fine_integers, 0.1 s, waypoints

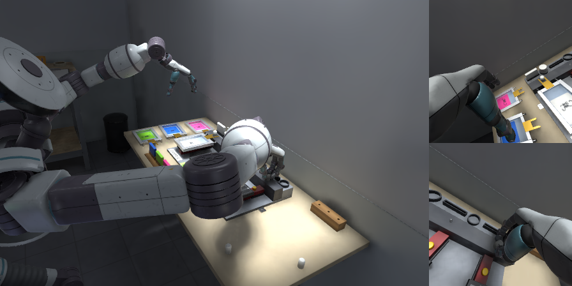R 911 -188 955, -1 0 -100, 100 -5 -1, 9, tips 22 43 153, 34 75 154, 9 70 153. L 823 433 1123, 0 0 -100, -100 0 0, 119, tips 22 14 152, 30 -130 154, 6 -130 154. Base. Camera 189 -933 1616, 47 75 -46, 86 -51 4
91104,-18809,95487,-22739,-21634,68,940,2167,4272,15256,3383,7528,15431,883,6975,15320,82345,43296,112349,-22175,22209,-56,11900,2155,1356,15194,2991,-12963,15358,581,-13017,15447,0,0,0

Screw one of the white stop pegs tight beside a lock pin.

91187,-18752,95554,-26704,-16487,62,0,2332,5982,14703,3232,6617,15129,812,6371,15100,82367,43301,112359,-22221,22214,2,11900,2155,1356,15194,2991,-12963,15359,582,-13016,15446,-2,5,13
